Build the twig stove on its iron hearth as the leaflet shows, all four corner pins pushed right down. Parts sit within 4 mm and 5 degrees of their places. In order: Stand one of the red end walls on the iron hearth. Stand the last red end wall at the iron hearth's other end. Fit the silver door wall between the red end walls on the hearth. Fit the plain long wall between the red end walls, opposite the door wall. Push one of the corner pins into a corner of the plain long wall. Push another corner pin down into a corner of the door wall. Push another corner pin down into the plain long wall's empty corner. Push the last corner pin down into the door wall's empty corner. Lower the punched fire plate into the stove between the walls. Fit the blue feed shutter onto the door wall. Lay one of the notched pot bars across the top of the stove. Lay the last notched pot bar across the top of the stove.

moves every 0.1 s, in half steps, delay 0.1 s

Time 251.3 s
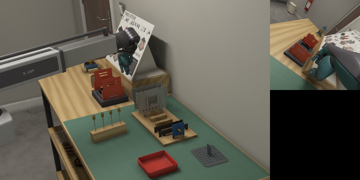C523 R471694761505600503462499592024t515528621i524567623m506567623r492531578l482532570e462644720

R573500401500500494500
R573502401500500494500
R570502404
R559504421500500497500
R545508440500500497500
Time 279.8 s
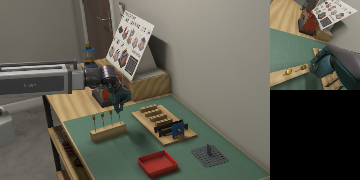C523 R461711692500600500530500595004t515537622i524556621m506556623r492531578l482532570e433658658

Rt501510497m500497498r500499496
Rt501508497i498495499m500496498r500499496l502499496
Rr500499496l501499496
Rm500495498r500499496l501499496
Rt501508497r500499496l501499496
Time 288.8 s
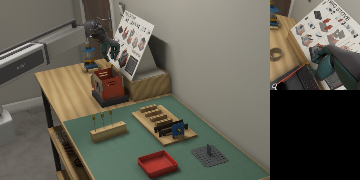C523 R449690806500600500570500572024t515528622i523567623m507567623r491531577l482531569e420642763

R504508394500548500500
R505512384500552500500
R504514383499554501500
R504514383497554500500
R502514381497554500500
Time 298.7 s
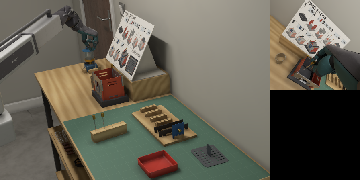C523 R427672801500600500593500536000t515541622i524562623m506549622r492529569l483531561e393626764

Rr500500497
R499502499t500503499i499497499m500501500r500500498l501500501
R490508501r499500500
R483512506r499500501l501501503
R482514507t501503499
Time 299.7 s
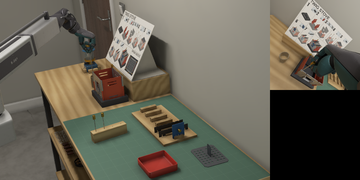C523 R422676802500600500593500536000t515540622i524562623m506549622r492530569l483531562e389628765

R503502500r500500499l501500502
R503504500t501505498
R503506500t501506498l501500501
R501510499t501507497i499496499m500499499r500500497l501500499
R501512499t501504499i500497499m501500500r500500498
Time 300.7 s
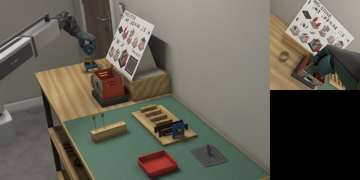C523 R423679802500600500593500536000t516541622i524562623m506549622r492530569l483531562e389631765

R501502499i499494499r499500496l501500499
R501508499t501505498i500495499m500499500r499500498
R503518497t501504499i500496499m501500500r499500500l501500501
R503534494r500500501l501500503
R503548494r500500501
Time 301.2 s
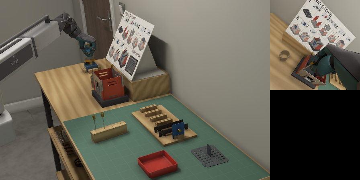C523 R423683801500600500593500536000t516540622i524561623m507548622r492530568l483530560e389635764

R503562497t500506498i499496499m499500500
R503568497t501507497m499499499r500500499l501501501
R501562499i499495499r500500497l501501499
R501548499t501508497i499494499m500498499r500500496l501500498
R503532500t500504498i499495499m500499500l501500499
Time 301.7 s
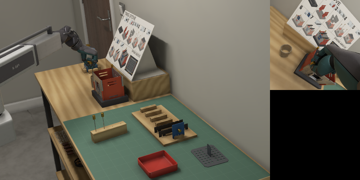C523 R423700801500600500593500536000t516541622i524562623m506549621r492530567l483531560e389649764

R501520499t500503499i499496499r499500499l501500501
R501508499r499500501l501500503
Rt501506498
R503502500t501507497i499496499l501500501
Rt501508497m500499499r500500497
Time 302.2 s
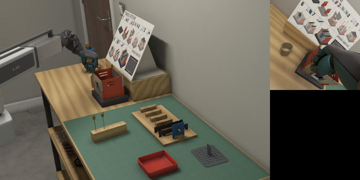C523 R423702801500600500593500536000t516540622i524562623m506548622r492530569l483530561e389651764

Rt501506498i499496499r500500497l500500499
Rt500501500i500498500m500499500r500500499
R501498499t500499500i500499500m500500501r500500501l500500501
Rt500499500i500501500m500501500
R503500500t500499500
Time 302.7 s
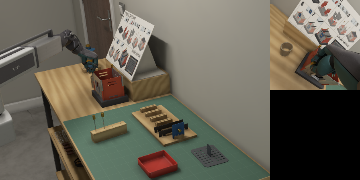C523 R423702801500600500593500536001t516539622i524562623m506548622r492529568l482530561e389651764

R503500500t500499500i500501500m500502500
Rt500497500i500503500m500504500
Rt500493500i500507500m500512501r500500503l500501502
R503496500t499490500i500511500m500516501l500501504
R503484500i500506500m500514501r499501503l500501505
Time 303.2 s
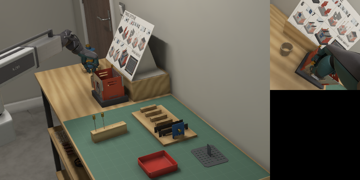C523 R423702801500600500593500536017t516533622i524570623m506559622r492529571l482531563e389651764

R503472497i500501500m500510501r499501503l500501504
R503454492499502501500i500497500m500503500r499501503
R504444482499508501500r500501503l500501502
R508458458500518500500i500497500r500501503l500501502
R514484429500528500500i500497500l500501502
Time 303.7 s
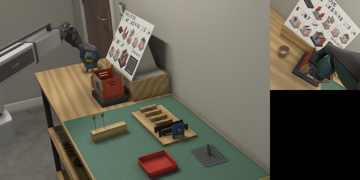C523 R423691798500600500595500532026t515528622i524570623m506567623r491531575l482532567e390643763

R518500402500540500500r500500502l501500503
R519510387500548500500
R522514378499550499500
R524516377497552500500
R524516377499552501500
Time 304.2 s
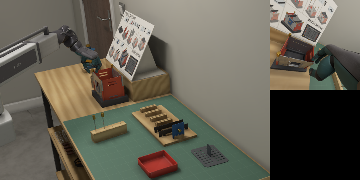C523 R428693769500600501600500491024t515528622i524567623m506567623r491531578l482532570e390643747

R524516377499552501500
R522516375497552500500
R522516378497552500500
R522516378497552500500
R522516375497552500500
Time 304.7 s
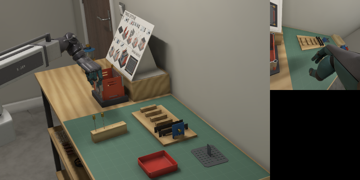C523 R434697736500600501584501445024t515528622i524567623m506567623r491531578l482532570e395646728

R522514375499552501500
R524514377499552501500
R522516378497552500500
R522516381497552500500
R521514391497546500500
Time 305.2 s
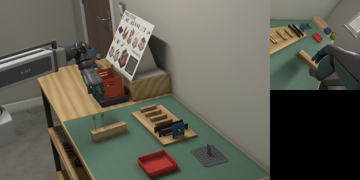C523 R439701702500600501548501412024t515528622i524567623m506567623r491531578l482532570e405649708

R518512408497540500500
R514510435499528501500
R508508460499518501500
R504504482
hold
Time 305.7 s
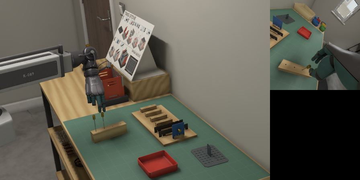C523 R443703683500600501522501402024t515528622i524567623m506567623r491531578l482532570e414651694

hold
hold
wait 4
R503508503
R504516504
R506526506500502500500
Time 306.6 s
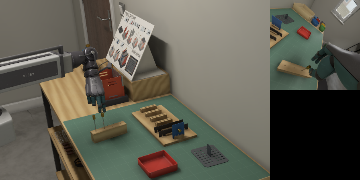C523 R443704683500600500522500402024t515528622i524567623m506567623r491531578l482532570e414652694

R506532503
R504528501
R501518501
R501508501
hold
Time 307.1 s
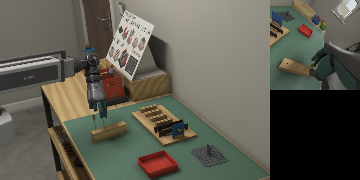C523 R443711684500600500521500402024t515528622i524567623m506567623r491531578l482532570e415658695

hold
Rt500502500i500496500m500499500
Rt500505500i500493499m500496500
Ri500493499
Rt500505500i500495499m500496500
Rt500504500m500496500
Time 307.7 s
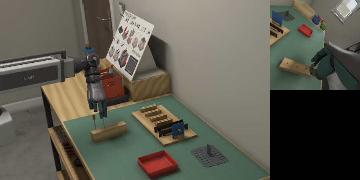C523 R444711684500600500521500402015t515532622i524561622m506564623r491531578l482532570e415657695

Rt500504500m500496500
Rt500504500m500496500
Rt500504500m500496500
Rt500504500m500495500
Rt500499500m500501500
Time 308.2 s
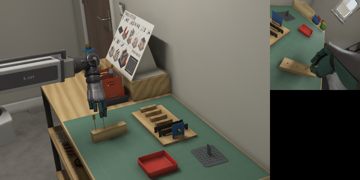C523 R444711684500600500521500402007t515537622i524559622m506559623r491531578l482532570e415657695

hold
Rt500505498i499503501m500497499r500500499
Rt501511496i499500500m500494498r500499496l501500497
Rt500507498i499501500m500495499l501499496
Rt500504499r500499496
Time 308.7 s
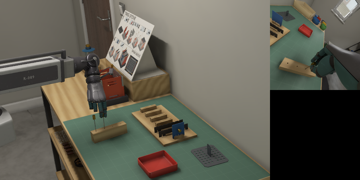C523 R444711684500600500521500402005t516539621i524561623m506557623r491531577l482532569e415657695

Rt500504499i500498500r500499496l501499496
Rt500506498i500497499m500497498r500499496
Rr500499496l501500497
Rm500496498r500499496l501500497
Rm500497499r500499496l501500497
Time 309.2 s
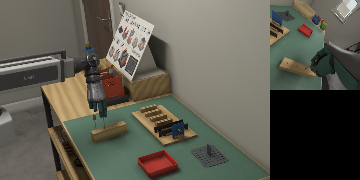C523 R444711684500600500521500402003t516540622i524561622m506556622r492529572l483531563e415658695

Rr500499496
R503488500
R503472500
R500452500
R501436501
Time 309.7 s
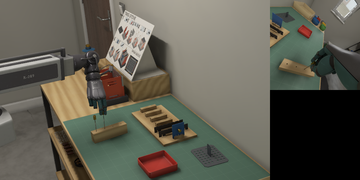C523 R444704684500600500521500402003t516540621i524561622m506556622r492528568l483530560e415652694

R504432507500498500500
R506436517500492500500t499507498i499496500m500497499r500500497l500501499
R511450545500482500500t500508497m500496498
R519464575500472500500i499495499r500500497l500500498
R523466599500462500500t500508497i499494499m500495498r500500497
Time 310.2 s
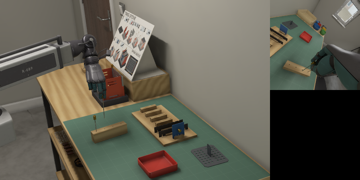C523 R445690691500600500531500405003t516541621i524561623m506556622r492528566l483531558e415641698

R526464613500456500500
R527462620500454500500r500501498
R527462620501454499500
R527462617501454499500
R527462617503454500500
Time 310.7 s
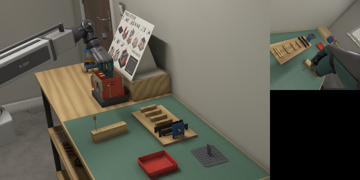C523 R451679722500600499566500425002t516541622i524561622m506555622r492529564l483531557e414633720

R527462617503454500500
R527462617501456499500
R527462617501456499500
R527462617503454500500
R526468607501458501500
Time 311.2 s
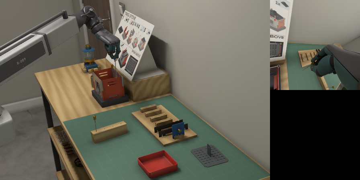C523 R459667758500600499593500463002t516541622i524560622m506555622r492529564l483531557e418622745

R522478592501464501500
R516504566503472500500
R511530542503482500500
R507538518501492499500
R504532504t499507497i499496499m500497499
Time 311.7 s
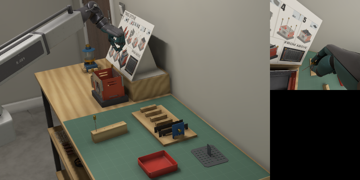C523 R462670775500600499599500485002t516541622i524560622m506555622r492529564l483531557e421623755

R503518497i499497499m500498499
Rt499506497l501500501
Rm500498499l501500502
Rt500506498r499501500
hold
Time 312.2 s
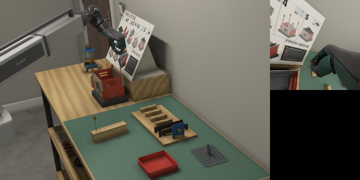C523 R462672774500600500599500485003t515540621i524561622m506556622r492529564l483531557e421626754

hold
hold
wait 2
R501506504
R504512510
R506514514
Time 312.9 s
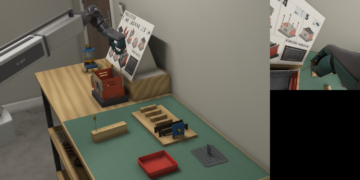C523 R462673775500600500599500485003t515540622i524561622m506556622r492530565l483531558e421626755

R504514513
R504508507
hold
R501500499
hold
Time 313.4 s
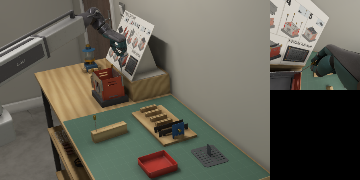C523 R463676777500600500599500485003t515540622i524561622m506556622r492530565l483531558e422628757

hold
R503502500
R503504500
R501508499
R501510499
R501512499
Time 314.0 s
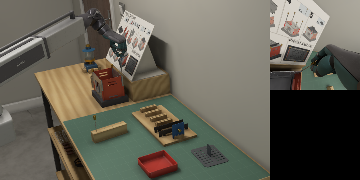C523 R463677777500600500599500485003t515540622i524561622m506556622r492530565l483531558e422630757

R501512499
R501508499
hold
hold
R499508499
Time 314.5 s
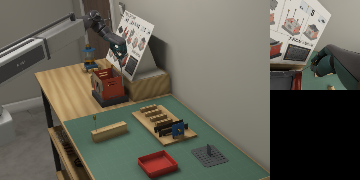C523 R463679777500600500599500485003t515540622i524561622m506556622r492530565l483531558e421631757

R499520499
R497534497
R496548499
R499562499
R501568499
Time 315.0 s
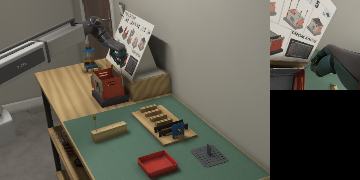C523 R462688777500600500599500485003t515540622i524561622m506556622r492530565l483531558e420638757

R501560499
R501546499t500507497
R501532499t500506498m500498500
R501522499
R501510499r500500499
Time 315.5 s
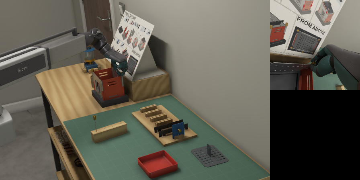C523 R462702777500600500599500485003t515540622i524561623m506556623r492530565l483531558e420651757

hold
Rt500507498
Rt500508497i499496499m500497498r500500498l501500500
Rt500506498m500497499
Rt500502500i500498500m500499500r500500499l501500500
R503502500t500499500i500499500m500501500r500500501l500500501
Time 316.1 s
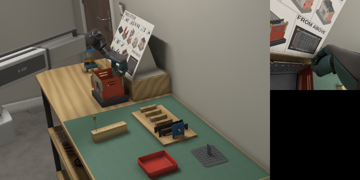C523 R462702777500600500599500485003t515541622i524561623m506556623r492529565l483531557e420651757

Rt500499500i500501500
Rt500498500m500501500
Rt500498500i500501500m500501500
Rt500496500i499503500m500504500r500500499
R500500500t500490501i500510501m500510500r499500503l500500502
R500496500t500485501i500509500m500513500r499501505
R501486499t500485501i500504500m500507500r499501506l500501508
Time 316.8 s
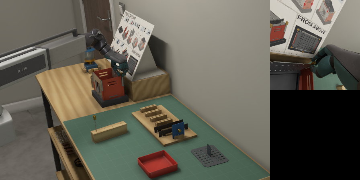C523 R462702777500600500599500485012t515537621i523567623m506561623r492529566l482530559e420651757

R503474497t500495500i500499499m500501500r500502505l500501505
R501458496500496500500t500501500i500497500r500500505l500501505
R500446489501490499500t500503500i500497500r500500505l500502504
R497456475500478494500i500497500r500500504l500501506
R494476460500466492500
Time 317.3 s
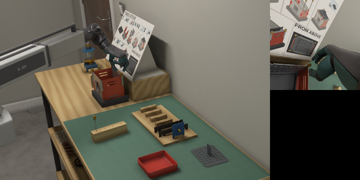C523 R461692776501600500600499490026t515527622i524568623m506567623r492530576l482532567e419642751

R491494446500454489500l500500502
R488506435501446487500l500500501
R487510431503442486500
R487510431501440484500
R487512431500440486500
